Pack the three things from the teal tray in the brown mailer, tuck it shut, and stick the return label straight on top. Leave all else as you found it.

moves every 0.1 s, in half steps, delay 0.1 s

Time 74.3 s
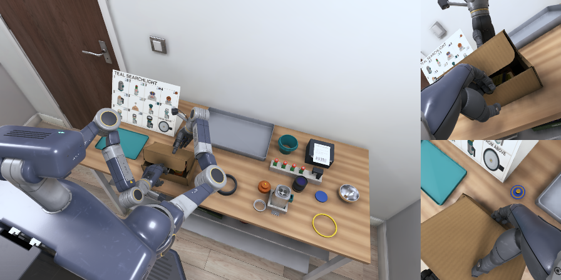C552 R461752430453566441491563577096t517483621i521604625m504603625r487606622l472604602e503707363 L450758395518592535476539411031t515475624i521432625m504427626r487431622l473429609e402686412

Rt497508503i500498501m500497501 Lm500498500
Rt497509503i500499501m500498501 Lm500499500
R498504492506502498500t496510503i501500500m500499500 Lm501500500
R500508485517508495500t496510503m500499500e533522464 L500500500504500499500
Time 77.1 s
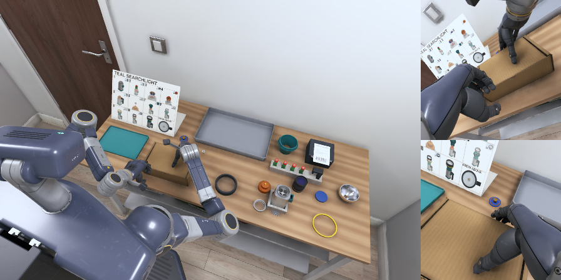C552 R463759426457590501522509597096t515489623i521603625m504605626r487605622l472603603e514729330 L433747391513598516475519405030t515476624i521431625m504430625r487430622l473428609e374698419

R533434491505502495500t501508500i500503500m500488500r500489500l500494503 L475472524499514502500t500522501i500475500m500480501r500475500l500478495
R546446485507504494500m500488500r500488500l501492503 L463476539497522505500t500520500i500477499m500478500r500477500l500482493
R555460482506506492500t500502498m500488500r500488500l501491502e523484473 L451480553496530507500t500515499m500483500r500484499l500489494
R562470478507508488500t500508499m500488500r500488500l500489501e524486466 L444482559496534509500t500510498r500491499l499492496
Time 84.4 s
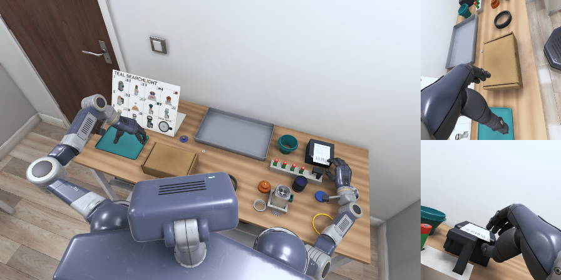C552 R642757413489556582518420557029t514525624i521570625m504569626r488570622l473572609e592737302 L414726421484599498402484486096t515512623i521395625m504394626r487393622l472396602e379674348

R500498523504500499500
R502492520
R502490514
hold
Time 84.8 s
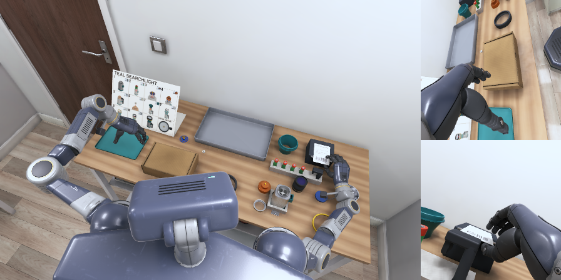C552 R642756418489554583517418555029t514525624i521570625m504569626r488570622l473572609e593735308 L414726421484599498402484486096t515512623i521395625m504394626r487393622l472396602e378674348

R500498500
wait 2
Rt501504501i500495500m500494500r500495500l500495500
R499498498502500499500
Rt500504500i500495500m500494499r500495500l500495500
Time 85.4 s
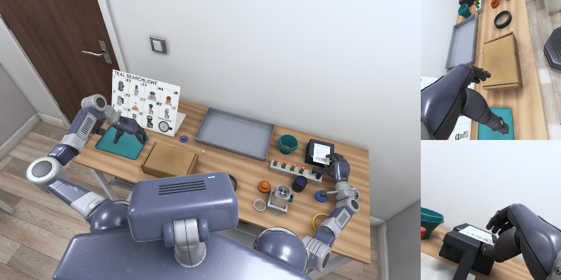C552 R642756419490554583517418555028t515525624i521569625m504568626r488569622l473571609e593735309 L414726421484599498402484486096t515512623i521395625m504394626r487393622l472396602e378674348

Rt500505500i500495500m500494500r500495500l500495500
Rt500505500i500495500m500495500r500495500l500495500
Ri500495500m500495500r500495500l500495500
Rt500505500i500495500m500494500r500494500l500495500
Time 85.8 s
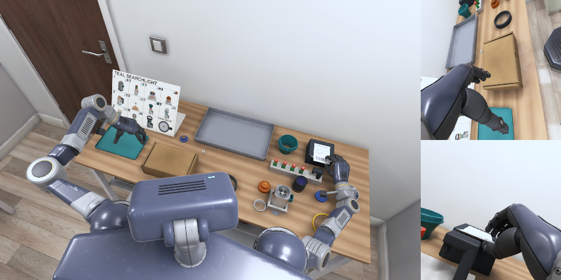C552 R642756419490554584517418555014t515531625i521562625m504560626r488562622l473564609e593735309 L414726421484599498402484486096t515512623i521395625m504394626r487393622l472396602e378674348

Rt500505500i500495500m500495500r500494500l500495500
Rt500505500i500495500m500495500r500494500l500495500
Rt500505500i500495500m500496500r500494500l500495500
Rt500506500i500494500l500495500
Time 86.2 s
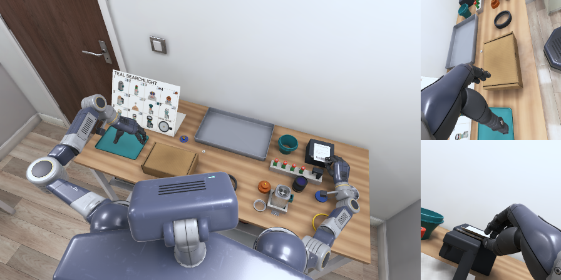C552 R642756419490554584517418555003t515537625i521556626m504554626r488555622l473558609e593735309 L414726421484599498402484486096t515512623i521395625m504394626r487393622l472396602e378674348

Rt500503499i500499499m500499499r500494500l500493500
Rt500508497i500497498m500497498
Rt501513495i499495497m500495497
R500492500t501514494i499494497
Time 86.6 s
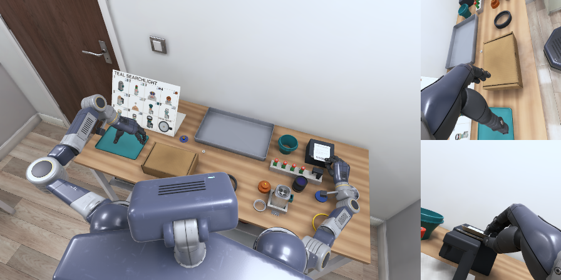C552 R642756419490554584517418555000t515539625i521553625m504553626r487548622l472551609e593735309 L414726421484599498402484486096t515512623i521395625m504394626r487393622l472396602e379674348

R501482502i499493497m501494497l500499500
R503474503t502512495
R504470507
R503466510m500495498e512488499
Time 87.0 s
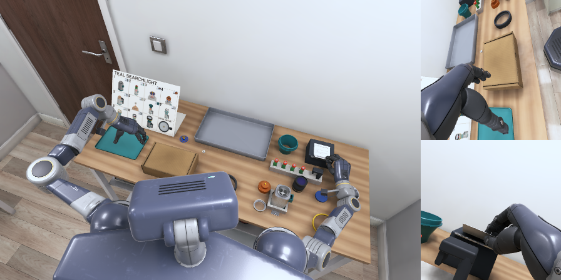C552 R643753420490554584517418555000t515542623i521553625m504552625r487547622l473549609e594734309 L414726421484599497402484486096t515512623i521395625m504394626r487393622l472396602e378674348

R503466510t501511496
R503464512i500492497
R504460513
R501454512498500501500
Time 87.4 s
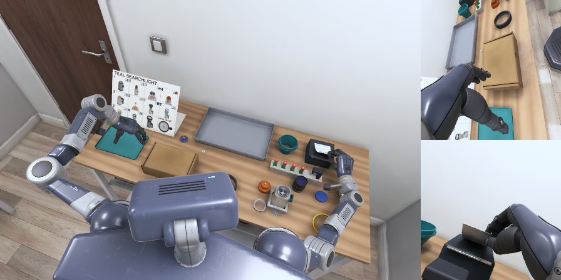C552 R644746422490554584517418555000t515542623i521553625m504552625r487547622l473549609e596732309 L414726421484599498402484486096t515512623i521395625m504394626r487393622l472396602e378674348

R498446509
R490434503492500502500
R477422498485500504500e538470458
R461412494477500507500
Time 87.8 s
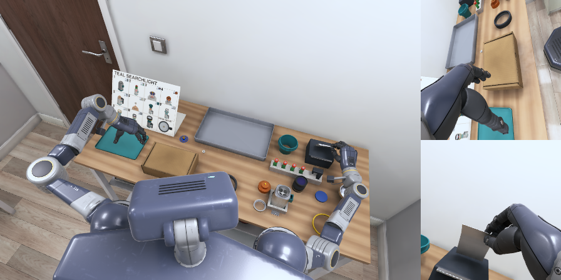C552 R643735425489556582518420557000t516541624i521553625m504552625r487547622l473549609e599729308 L414726421484599497402484486096t515512623i521395625m504394626r487393622l472396602e378674348

R449410489472500510500
R438420486472500510500
R427438485476500509500e558376455 L498500501
R418460484483500507500e544380463
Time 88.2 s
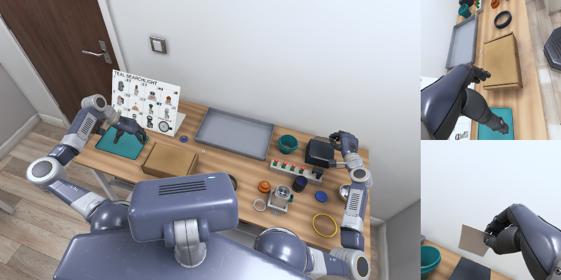C552 R633717423486570570521434572000t516541624i521552625m504552625r487547622l473549609e613712296 L414726421484599498402484486096t515512623i521395625m504394626r487393622l472396602e378674348

R414482483489500505500e528394473 L496500501
R414496483e517394487 L496500501
R423500484497500503500e508430492 L499498502
R432502486497500505500 L498500501
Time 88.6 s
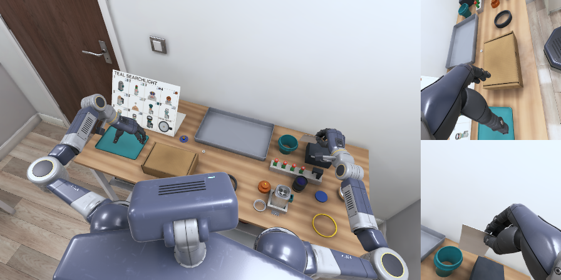C552 R617712420485576563523441577000t516541624i521552625m504552625r487547622l473549609e620686289 L414726422484599497402484486096t515512623i521395625m504394626r487393622l472396602e379674348

R436500487e491574498 L498500501
R429498485499500502500e484590502 L499498502
R412500481496500501500e480584512 L499498502
R399500481 L497500503
